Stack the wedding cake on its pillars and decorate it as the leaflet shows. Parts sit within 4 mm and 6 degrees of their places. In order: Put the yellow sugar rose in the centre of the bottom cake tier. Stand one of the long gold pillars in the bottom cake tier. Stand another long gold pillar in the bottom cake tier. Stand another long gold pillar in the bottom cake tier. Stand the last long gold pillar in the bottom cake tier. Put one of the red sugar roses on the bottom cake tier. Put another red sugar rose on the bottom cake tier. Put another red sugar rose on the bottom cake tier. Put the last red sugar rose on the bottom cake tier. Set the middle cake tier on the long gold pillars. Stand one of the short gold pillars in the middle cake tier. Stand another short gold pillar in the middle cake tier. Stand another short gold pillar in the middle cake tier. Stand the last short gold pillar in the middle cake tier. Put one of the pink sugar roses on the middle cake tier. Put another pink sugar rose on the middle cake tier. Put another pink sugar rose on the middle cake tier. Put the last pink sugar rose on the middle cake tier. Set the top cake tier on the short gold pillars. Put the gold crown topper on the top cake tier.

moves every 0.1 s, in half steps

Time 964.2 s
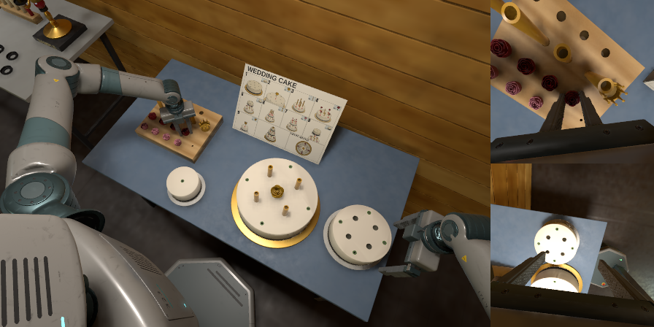C563 R591705284488599507452500412128e587611199 L424764419500600500596500528034e361646391

L502498496
hold
hold
L502470496
L502440496e488472501
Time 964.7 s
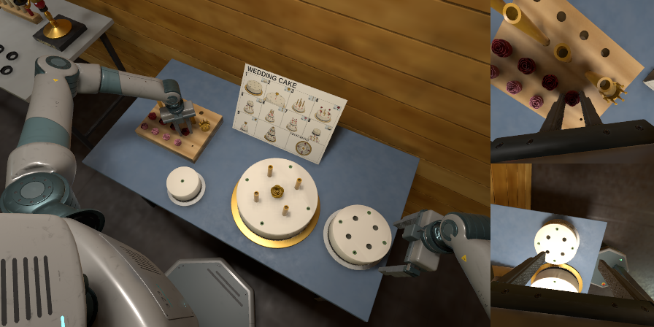C563 R591705284488599507452500412128e587611199 L424762419500600500596500528034e361646391

L505402494e472454497
L511382488e471448496
L536384469500504500500
L561398450500510500500
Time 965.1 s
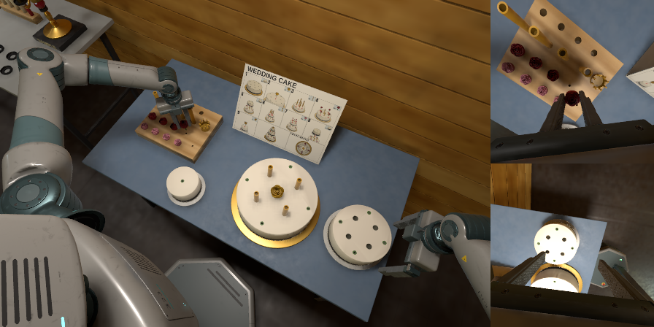C563 R591705284488599507452500412128e587611199 L427745416500600500596500527034e356638390

L586424432500514500500
L601446421500518500500
L608462416500520500500
L610466415500520500500e592498526
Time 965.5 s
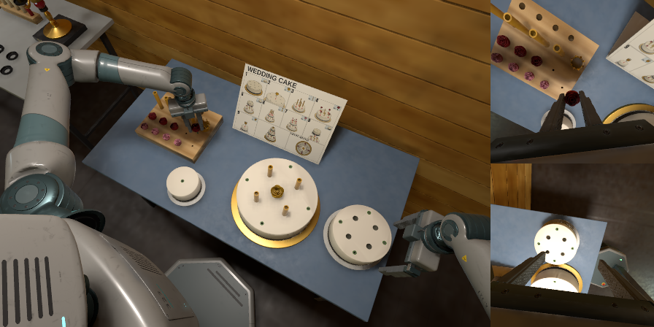C563 R591705284488599507452500412128e587611199 L444736404500600501599500517034e363637393

L611468413500520500500e599494526
L611468413500518500500e607496523
L610468410498520499500e613494519
L611468413498520499500
